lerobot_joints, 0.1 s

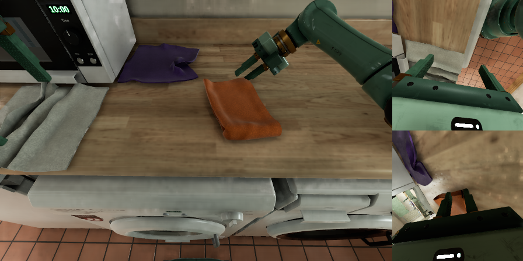R joints 94 30 -69 55 144 -97 52, 663 -149 938, 0 69 -73, -2 -73 -69, 29. L joints 154 62 -103 128 164 -121 17, 372 254 1086, 11 0 -99, -99 1 -11, 108. Torso joints 216. Base. Head 0 52. Camera 197 0 1242, 62 0 -78, 0 -100 0
{"right_j1.pos": 94.4, "right_j2.pos": 30.0, "right_j3.pos": -69.4, "right_j4.pos": 54.9, "right_j5.pos": 143.7, "right_j6.pos": -97.2, "right_j7.pos": 52.5, "right_grip.pos": 26, "left_j1.pos": 154.5, "left_j2.pos": 61.8, "left_j3.pos": -103.1, "left_j4.pos": 128.2, "left_j5.pos": 164.2, "left_j6.pos": -121.4, "left_j7.pos": 17.4, "left_grip.pos": 98, "t1.pos": 216.2, "forward.pos": 0.0, "left.pos": 0.0, "turn_left.pos": 0.0, "pan.pos": 0.1, "tilt.pos": 51.7}

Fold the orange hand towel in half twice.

{"right_j1.pos": 94.2, "right_j2.pos": 30.5, "right_j3.pos": -68.9, "right_j4.pos": 55.5, "right_j5.pos": 144.4, "right_j6.pos": -97.1, "right_j7.pos": 52.4, "right_grip.pos": 26, "left_j1.pos": 154.5, "left_j2.pos": 61.7, "left_j3.pos": -103.1, "left_j4.pos": 128.2, "left_j5.pos": 164.2, "left_j6.pos": -121.4, "left_j7.pos": 17.5, "left_grip.pos": 98, "t1.pos": 216.2, "forward.pos": 0.0, "left.pos": 0.0, "turn_left.pos": 0.0, "pan.pos": 0.1, "tilt.pos": 51.7}
